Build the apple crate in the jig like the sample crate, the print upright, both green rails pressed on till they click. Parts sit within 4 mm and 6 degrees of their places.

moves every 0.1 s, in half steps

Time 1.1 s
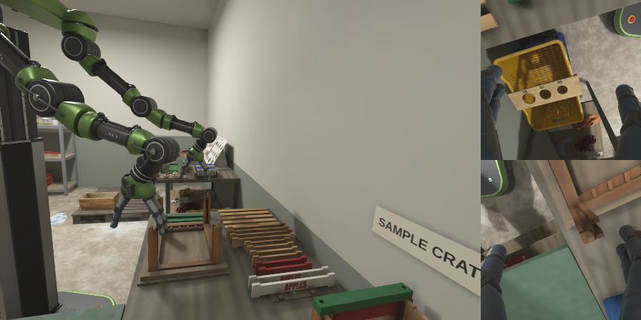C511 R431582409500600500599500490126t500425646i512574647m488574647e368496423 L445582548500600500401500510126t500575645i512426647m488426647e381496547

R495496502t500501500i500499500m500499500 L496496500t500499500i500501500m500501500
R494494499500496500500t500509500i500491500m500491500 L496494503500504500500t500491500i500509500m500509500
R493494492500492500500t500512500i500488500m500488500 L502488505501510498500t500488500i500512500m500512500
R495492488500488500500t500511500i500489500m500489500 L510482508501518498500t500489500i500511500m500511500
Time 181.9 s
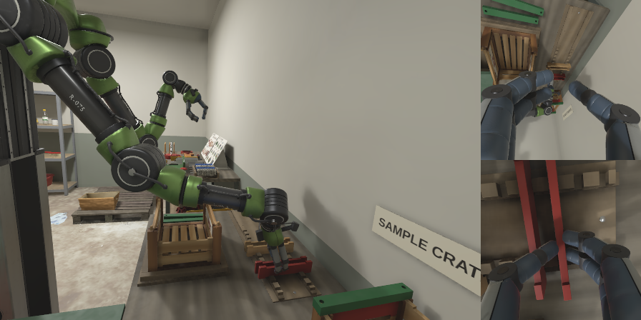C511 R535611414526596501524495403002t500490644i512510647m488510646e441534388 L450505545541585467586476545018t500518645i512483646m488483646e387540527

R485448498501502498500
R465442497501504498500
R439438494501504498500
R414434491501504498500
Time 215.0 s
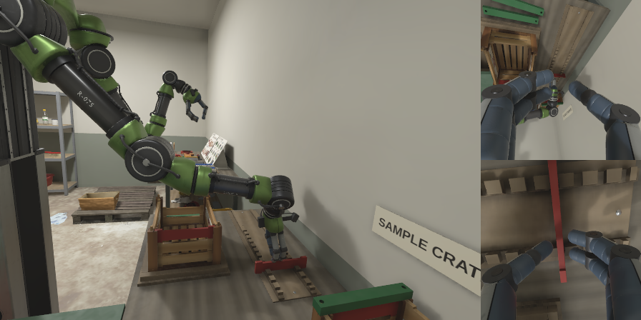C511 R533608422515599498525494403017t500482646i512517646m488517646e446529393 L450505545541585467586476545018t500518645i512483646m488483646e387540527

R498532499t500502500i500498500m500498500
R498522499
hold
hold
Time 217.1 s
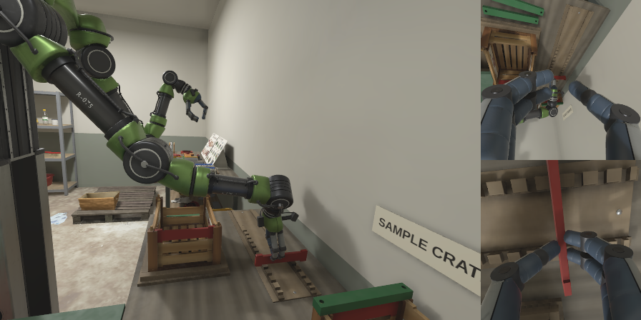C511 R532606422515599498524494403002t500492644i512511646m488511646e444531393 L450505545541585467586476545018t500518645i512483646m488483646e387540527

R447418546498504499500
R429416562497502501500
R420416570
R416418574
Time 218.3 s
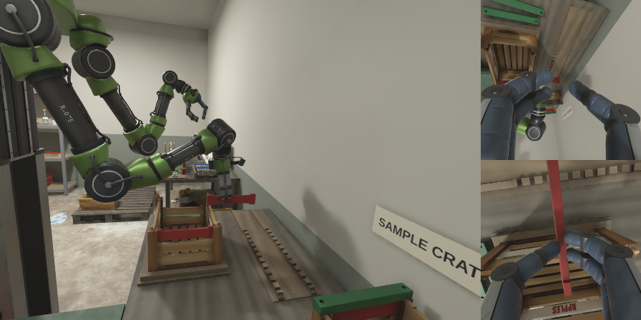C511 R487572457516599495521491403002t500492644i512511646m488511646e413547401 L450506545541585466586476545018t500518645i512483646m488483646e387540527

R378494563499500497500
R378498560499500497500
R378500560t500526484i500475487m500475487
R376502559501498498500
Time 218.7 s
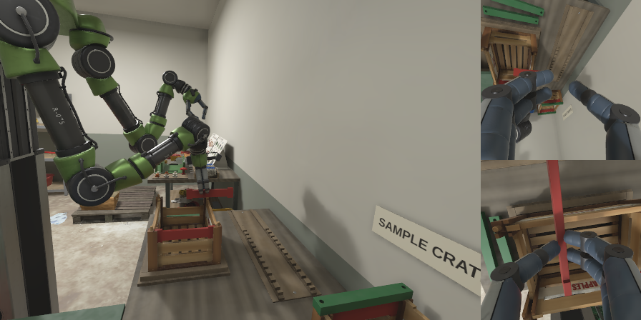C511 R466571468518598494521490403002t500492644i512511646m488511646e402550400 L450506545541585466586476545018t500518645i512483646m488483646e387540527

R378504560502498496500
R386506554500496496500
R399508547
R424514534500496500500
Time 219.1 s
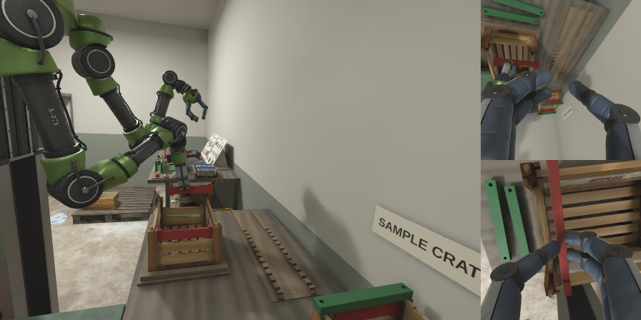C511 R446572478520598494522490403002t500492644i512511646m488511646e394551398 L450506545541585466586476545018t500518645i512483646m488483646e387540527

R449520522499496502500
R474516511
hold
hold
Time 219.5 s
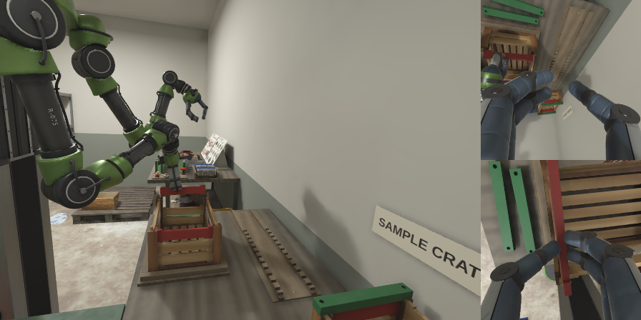C511 R439575481520598494524489404002t500492644i512511646m488511646e392552398 L450506545541585466586476545018t500518645i512483646m488483646e387540527

hold
R498504499499502497500t500526485
R500510500497502494500
R497516501498502492500
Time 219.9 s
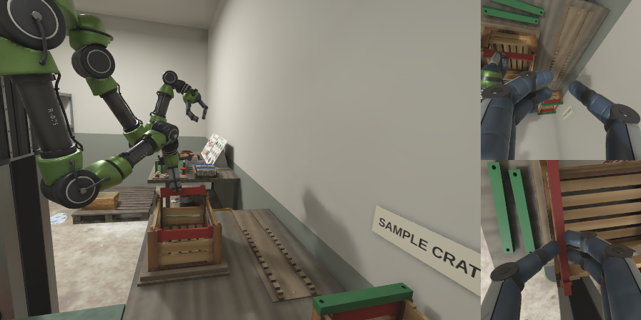C511 R439576481522597493523488404002t500492644i512511646m488511646e392552398 L450506545541585467586476545018t500518645i512483646m488483646e387540527

R496518498500500491500
R493514496501500494500
R493510496
R495506497499500502500
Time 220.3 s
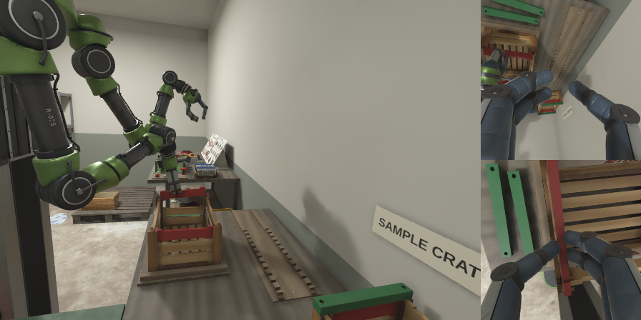C511 R439579481525597493523487403002t500491644i512511646m488511646e391552396 L450506545541585467586476545018t500518645i512483646m488483646e387540527

R499506497499500506500
R499506497497500510500
R501506498498500512500
hold
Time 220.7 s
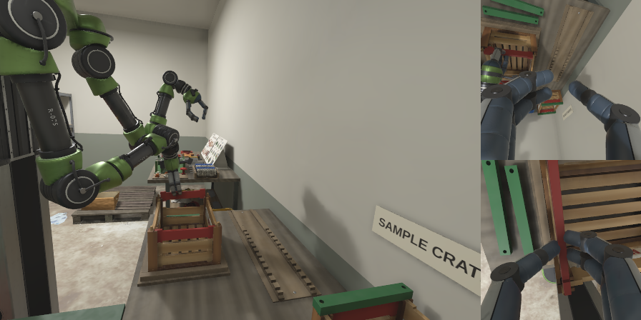C511 R439580481519598491523487404002t500491644i512511646m488511646e392552398 L450506545541585466586476545018t500518645i512483646m488483646e387540527

hold
hold
R497508496501500503500
R499518497
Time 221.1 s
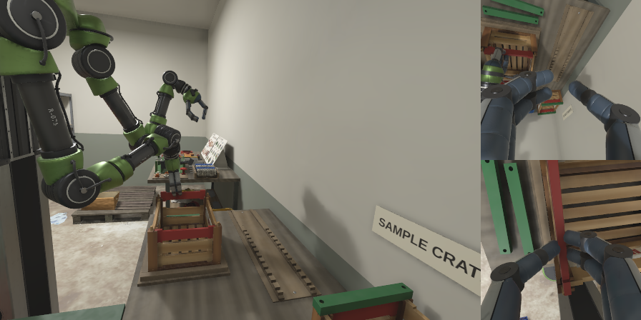C511 R439581481518598492524487404002t500491644i512511646m488511646e392552398 L450506545541585467586476545018t500518645i512483646m488483646e387540527

R499530497501500503500t500525486
R497534496
R497530496
R499522497
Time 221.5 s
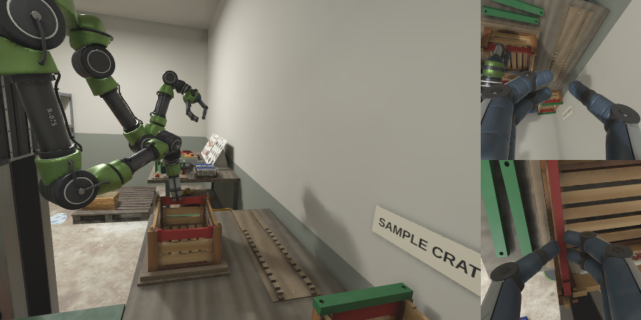C511 R440586481517598492524488404002t500491644i512511646m488511646e392552397 L450506545541585466586476545018t500518645i512483646m488483646e387540527

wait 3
Rt500520490i500481491m500481491
Rt500507497i500493497m500493497
R497500496t500499500i500501500m500501500
Rt500498500i500502500m500502500
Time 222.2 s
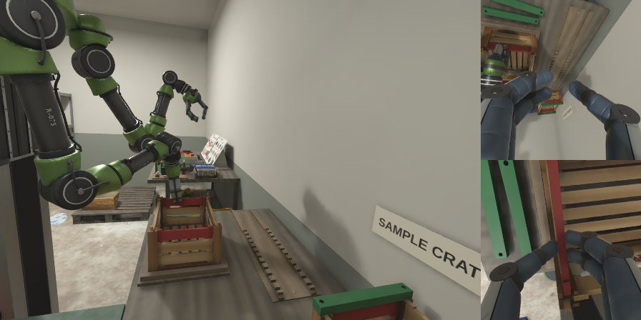C511 R440587481517598492524488404006t500489645i512512646m488512646e392552397 L450506545541585466586476545018t500518645i512483646m488483646e387540527

Rt500497500i500503500m500503500
R499500497t500496500i500504500m500504500
Rt500486500i500512500m500512500
Rt500485500i500512500m500513500
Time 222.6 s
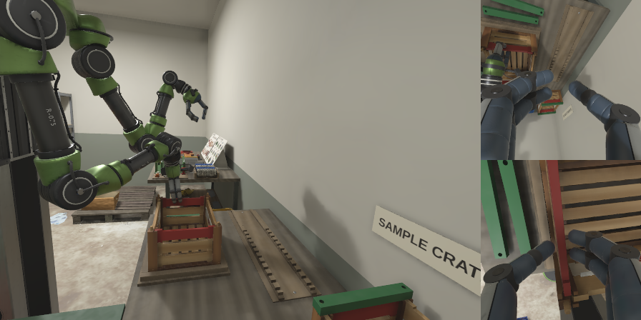C511 R440587481517598492524488404021t500481645i512519646m488519646e391552397 L450506545541585466586476545018t500518645i512483646m488483646e387540527

Ri500510500m500510500
Rt500494500
hold
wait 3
R498496495
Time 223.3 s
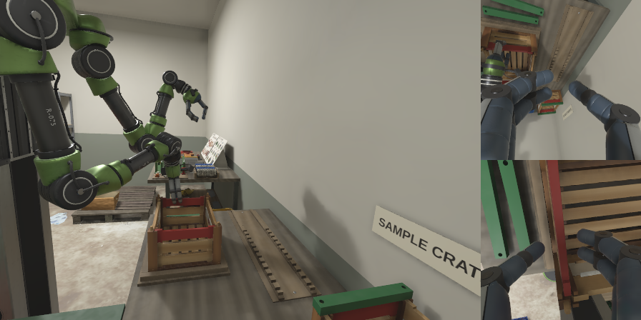C511 R440587481517598492524488404037t500472645i512527646m488527646e392552397 L450506545541585466586476545018t500518645i512483646m488483646e387540527

R498484495
R499470497499500502500
R500458512498502504500
R501454528499502506500
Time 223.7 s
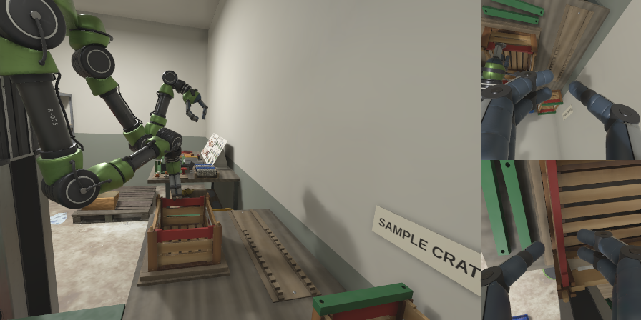C511 R440582482516598491523487404037t500472645i512527646m488527646e392552398 L450505545541585467586476545018t500518645i512483646m488483646e387540527

R502468554498502508500
R503488573500502509500
R505520587501504507500
R506546592502504508500
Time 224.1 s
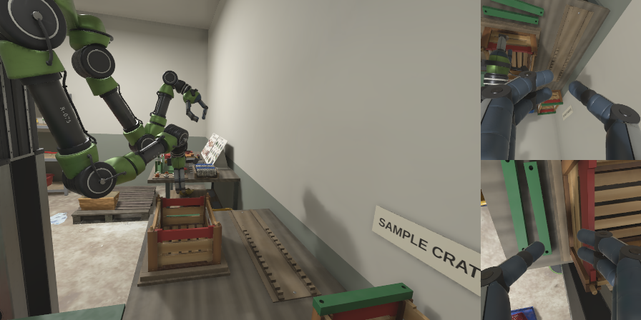C511 R440582495511599490522488403037t500472645i512527646m488527646e398549409 L450506545541585467586476545018t500518645i512483646m488483646e387540527

R506568592505504507500
R507580591505504507500
R507588586506504506500
R507592582506504506500
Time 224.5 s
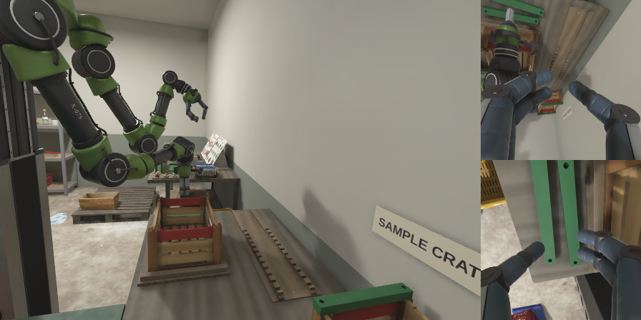C511 R441596511506599491521490403037t500472645i512527646m488527646e402544420 L450506545541585467586476545018t500518645i512483646m488483646e387540527

R505592569506504506500
R504586555506504506500
R501572535504504505500
R500558516503504504500
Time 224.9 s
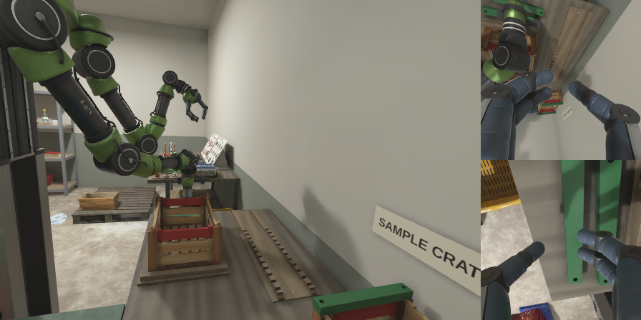C511 R442610521502600493518493402037t500472645i512527646m488527646e406538430 L450506545541585467586476545018t500518645i512483646m488483646e387540527

R500534504
R499516497
hold
hold
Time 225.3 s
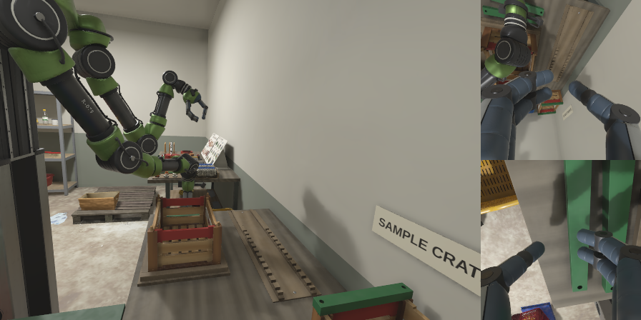C511 R442613521501600493518493402037t500472645i512527646m488527646e407537431 L450506545541585467586476545018t500518645i512483646m488483646e387540527

R499498497
hold
R501506498
R501514498502502501500
R501518498
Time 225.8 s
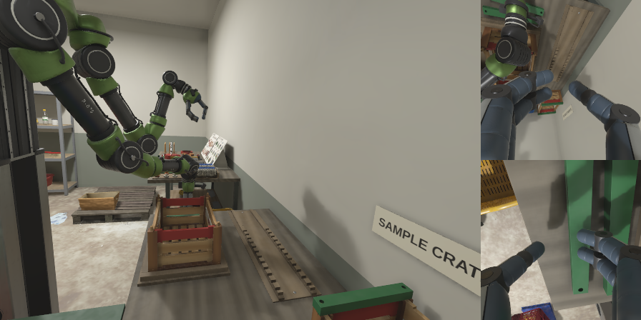C511 R442615521501600494517494402037t500472645i512527646m488527646e407536432 L450506545541585466586476545018t500518645i512483646m488483646e387540527

R500514500
R498508512
R494504527
R492504544
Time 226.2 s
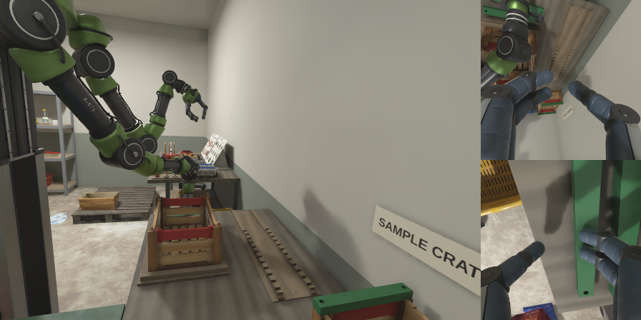C511 R442616524501600494517494402040t500472645i512530646m488529646e408534434 L450505544541585467586476545018t500518645i512483646m488483646e387540527

R491504550
R490498538i500496500m500497500
R493492517502500496500
R496488482505500482500i500495500m500496500
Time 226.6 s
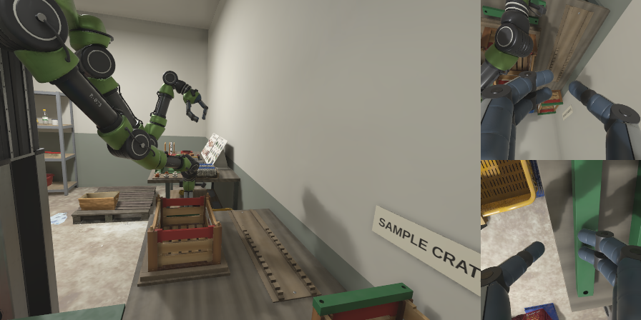C511 R441616530502600493517493402038t500472645i512527646m488527647e410528442 L450506545541585466586476545018t500518645i512483646m488483646e387540527

R498486453510500465500m500498500
R498488442510498462500i500500501m500501500
R498490458507500472500i500501500m500501500
hold
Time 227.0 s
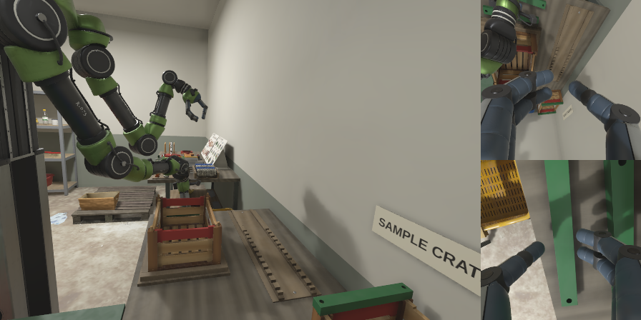C511 R442614522520598498516495401037t500472645i512526647m488527647e402540428 L450505544541585467586476545018t500518645i512483646m488483646e387540527

R500498496500500496500
hold
hold
R498514495
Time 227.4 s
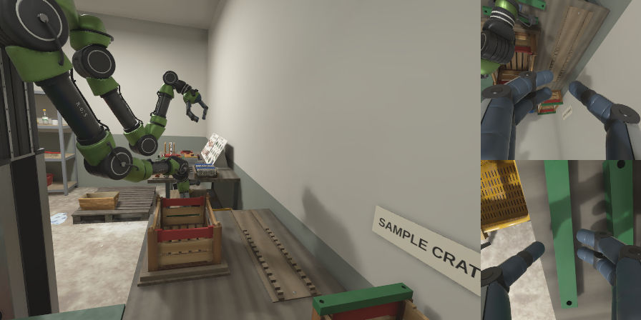C511 R442614522521598498516495401037t500472645i512526647m488527647e401541427 L450506545541585466586476545018t500518645i512483646m488483646e387540527

R500528491
R500532491
R500524496
hold
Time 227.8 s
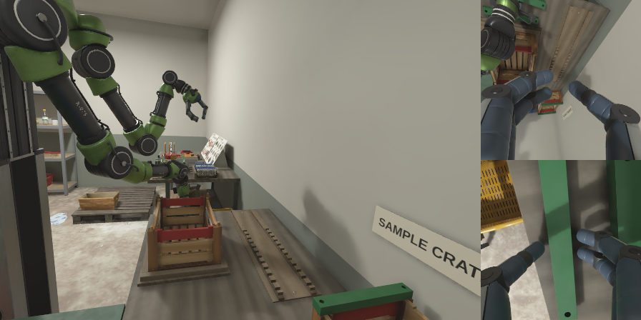C511 R442619521521598498516495401037t500472645i512527647m488527647e402540428 L450505545541585467586476545018t500518645i512483646m488483646e387540527

hold
hold
hold
Rt500503500i500496500m500496500
Rt500504500i500495500m500495500
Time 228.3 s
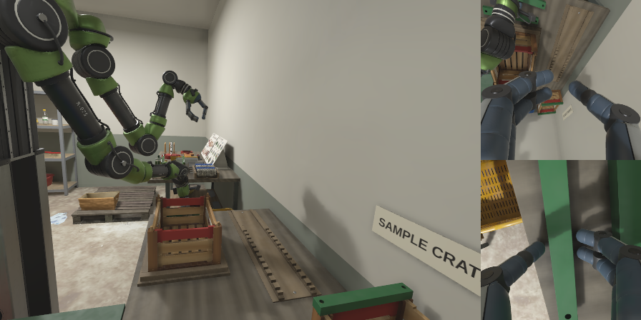C511 R442619521521598498516495401035t500473645i512525646m488525647e402540428 L450505545541585467586476545018t500518645i512483646m488483646e387540527

hold
Rt500504500i500495500m500495500
Rt500504500i500495500m500495500
Rt500504500i500495500m500495500
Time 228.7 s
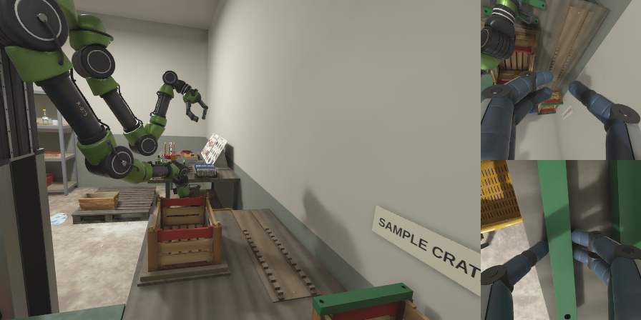C511 R442619522521598498516495401024t500478645i512520647m488520647e402540428 L450506545541585466586476545018t500518645i512483646m488483646e387540527

Rt500504500i500495500m500495500
Rt500506498i500495498m500495498
Rt500521491i500484494m500484494
Rt500534481i500473487m500473487
R498496499t500537477i500470485m500470485
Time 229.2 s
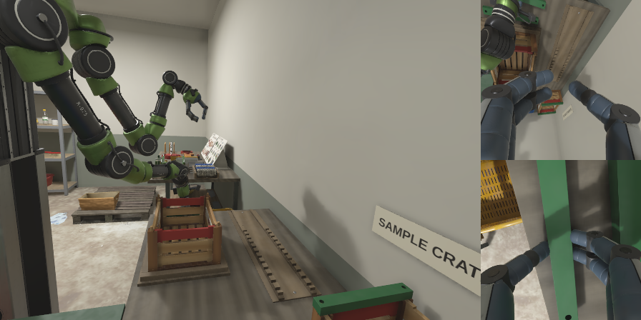C511 R442619521521598498516495401020t500481644i512518646m488518646e402540428 L450506545541585466586476545018t500518645i512483646m488483646e387540527

R498482499t500536478i500469484m500469484
R498464499504500500500t500534479
R501440489511500497500t500534480
R504422477515500494500
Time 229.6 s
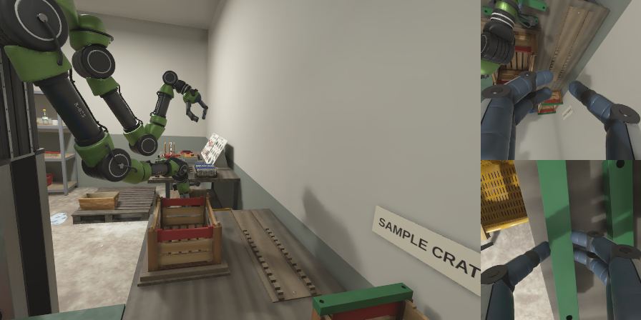C511 R442613521522597502516498401019t500482643i512518646m488518646e401542425 L450506545541585466586476545018t500518645i512483646m488483646e387540527

R509408455517500494500
R512398436518500492500
R517396423516502493500
R520398415514502492500
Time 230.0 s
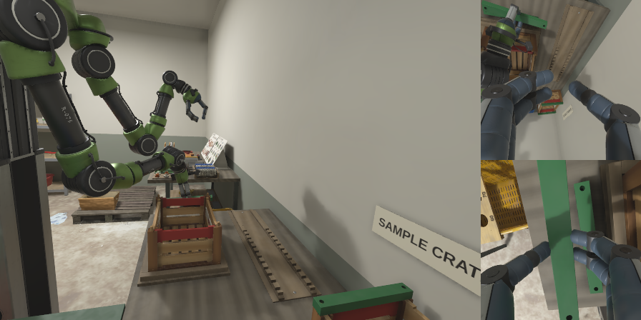C511 R445596511526596512516508402019t500482643i512518646m488518646e396548411 L450505545541585466586476545018t500518645i512483646m488483646e387540527

R524400411511502492500
R524404406508500493500
R525410402506500494500
R523420396503498495500
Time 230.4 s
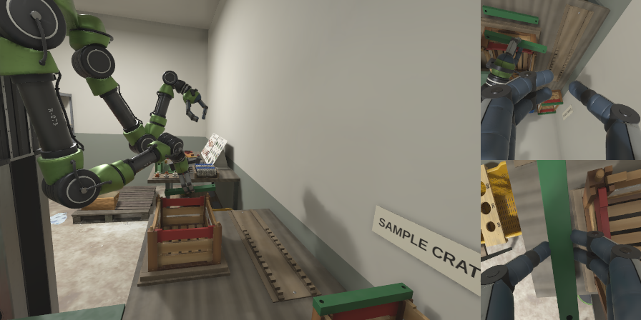C511 R450579495530594517516513402019t500482643i512518646m488518646e392552398 L450506545541585466586476545018t500518645i512483646m488483646e387540527

R522438386499498497500
R519456378495496497500
R516474372491496500500
R513488368488494500500
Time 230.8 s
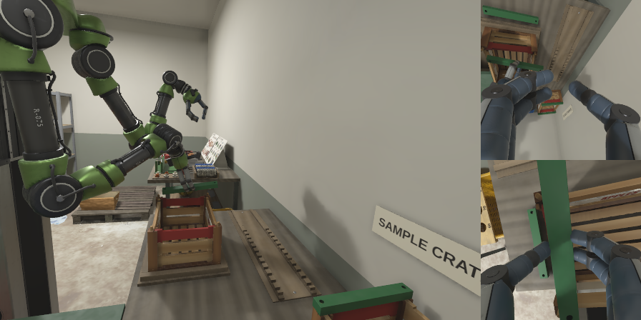C511 R453572475531594516519511402019t500482643i512518646m488518646e388553388 L450506545541585466586476545018t500518645i512483646m488483646e387540527

R512498367486494501500
R512504367486492501500
R513508368485494503500
R516510367484494505500
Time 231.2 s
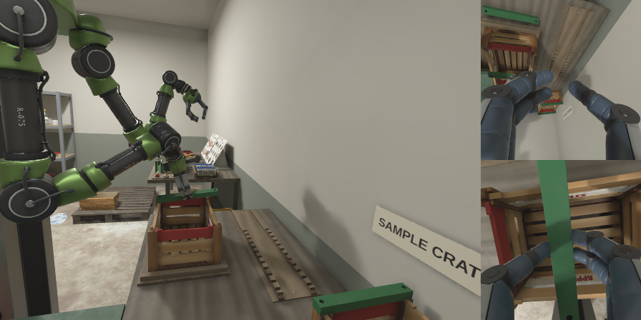C511 R456572452529595510523503403019t500482643i512518646m488518646e381553381 L450506545541585466586476545018t500518645i512483646m488483646e387540527

R518510368483496506500
R519512371483498506500
R517512386485500506500t500533481i500468483
R516512404487500507500
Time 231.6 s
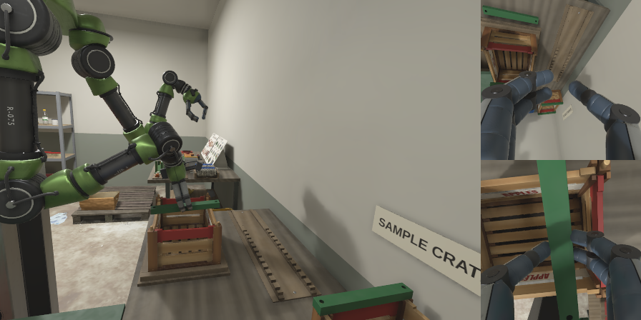C511 R459574431526597502524496403019t500482643i512518646m488518646e376553380 L450506545541585466586476545018t500518645i512483646m488483646e387540527

R514512430489500508500
R511512451492500507500
R506508473
R501504487496500503500
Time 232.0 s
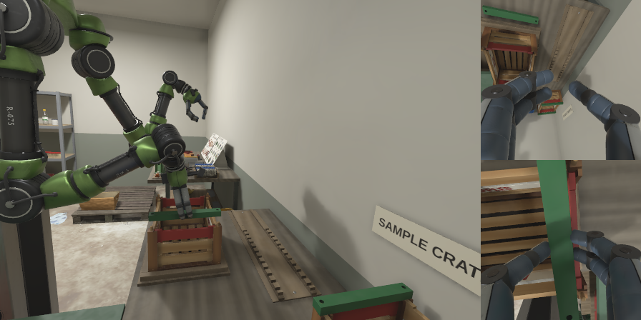C511 R461576423523597498525492403019t500482643i512518646m488518646e377553381 L450506545541585467586476545018t500518645i512483646m488483646e387540527

hold
hold
R498498499
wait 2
R502500483
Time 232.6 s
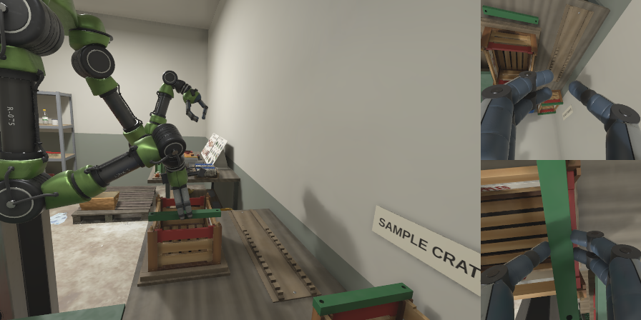C511 R461576423522597497525492403019t500482643i512518646m488518646e377553381 L450505545541585467586476545018t500518645i512483646m488483646e387540527

R507502467498502499500t500533482m500468483
R508504461
R507506467
R503506481
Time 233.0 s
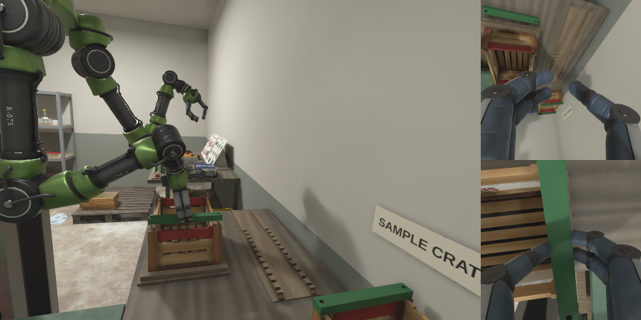C511 R463577417522597496524491403019t500482643i512518646m488518646e377553382 L450506545541585467586476545018t500518645i512483646m488483646e387540527

R501508489
R499508497
R498508499
R498508499
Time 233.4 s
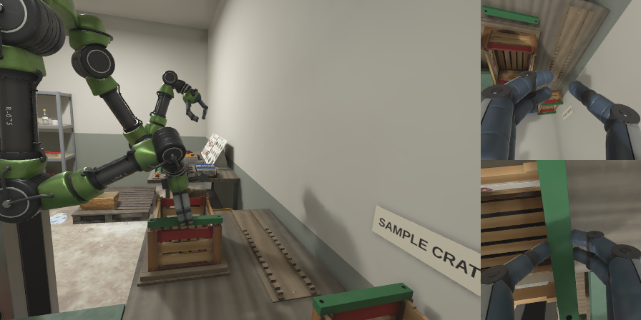C511 R463578416522597496524491403019t500482643i512518646m488518646e376553382 L450506545541585467586476545018t500518645i512483646m488483646e387540527

R498508499
hold
hold
hold
R499500497
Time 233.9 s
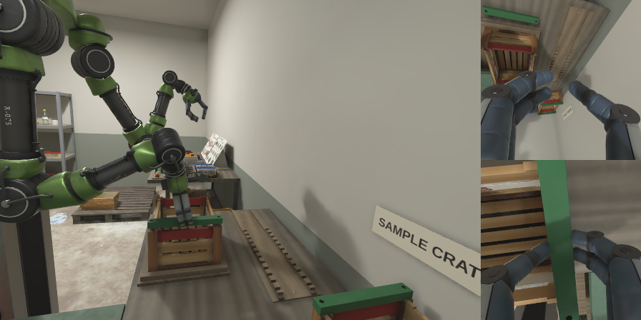C511 R463579416523597496524491403019t500482643i512518646m488518646e376553382 L450505545541585467586476545018t500518645i512483646m488483646e387540527

R499494497
R499488497
R497480501
R494482511
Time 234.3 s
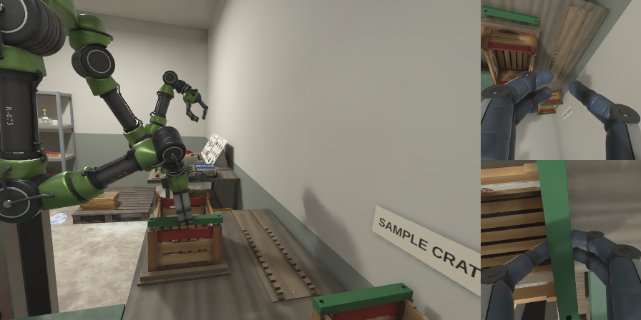C511 R463577416522597496524491403019t500482643i512518646m488518646e377553382 L450506545541585467586476545018t500518645i512483646m488483646e387540527

R492488523
R490494531
R490498531
R492498523
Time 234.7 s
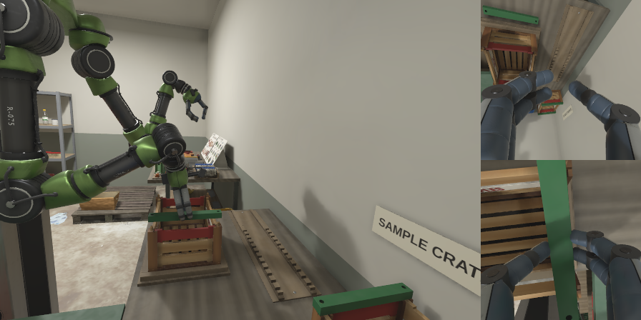C511 R462576421523597496524491403019t500482643i512518646m488518646e378553381 L450505545541585467586476545018t500518645i512483646m488483646e387540527

hold
R497498501503500499500
hold
hold
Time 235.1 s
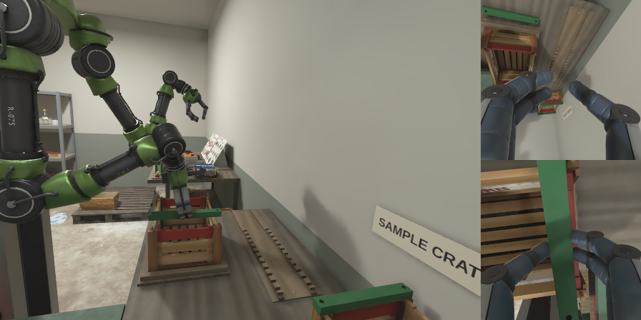C511 R461576423523597497524491403019t500482643i512518646m488518646e377553381 L450506545541585467586476545018t500518645i512483646m488483646e387540527

R502502483
R507506467
R508508461
R505506466
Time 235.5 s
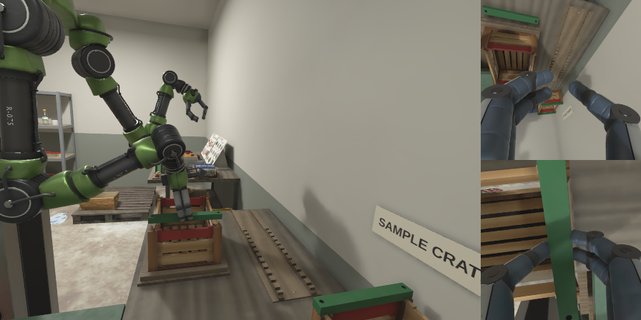C511 R463577419523597497524492403019t500482643i512518646m488518646e377553382 L450506545541585467586476545018t500518645i512483646m488483646e387540527

R503506479
R500508488
R498508495
R498508499
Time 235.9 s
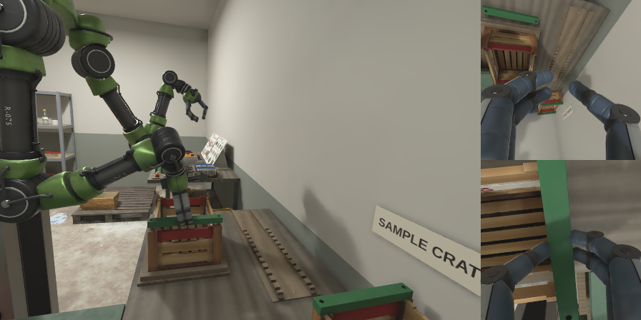C511 R463578416523597497524492403019t500482643i512518646m488518646e376553382 L450505545541585467586476545018t500518645i512483646m488483646e387540527

R498508499
R498508499
hold
hold
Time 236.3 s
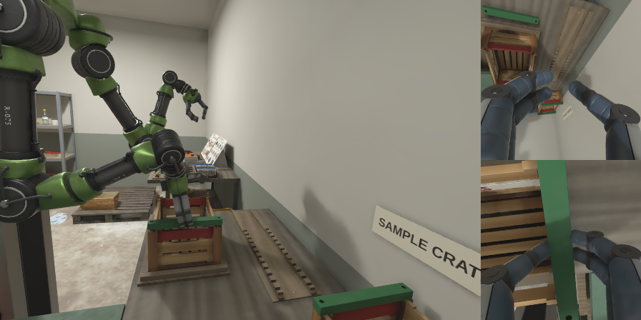C511 R463579416523597497524492403019t500482643i512518646m488518646e375553381 L450505545541585467586476545018t500518645i512483646m488483646e387540527

hold
R498504499t500533483i500468483
R498510499
R498514499
R499516497
